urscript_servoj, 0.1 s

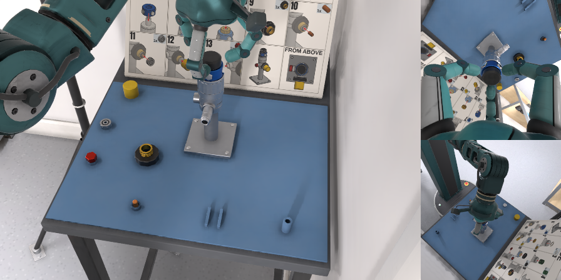R joints 20 35 79 -28 -84 -138, 557 -227 178, 0 0 -100, -40 92 0, 43, tips 0 -30 136, 26 15 136, -26 15 136. Torso joints 804. Base. Camera 14 -358 613, 65 16 -74, 23 -97 -1
servoj([0.3445, 0.6047, 1.3810, -0.4922, -1.4744, -2.4057])
rq_move(181)
set_thumb([0.000, -0.030, 0.136])
set_index([0.026, 0.015, 0.136])
set_middle([-0.026, 0.015, 0.136])
set_torso([0.804])
set_base([0.000, 0.000, 0.0000])

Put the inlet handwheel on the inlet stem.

servoj([0.3443, 0.6074, 1.3948, -0.4912, -1.4896, -2.4137])
rq_move(179)
set_thumb([0.000, -0.031, 0.136])
set_base([0.000, 0.000, 0.0002])
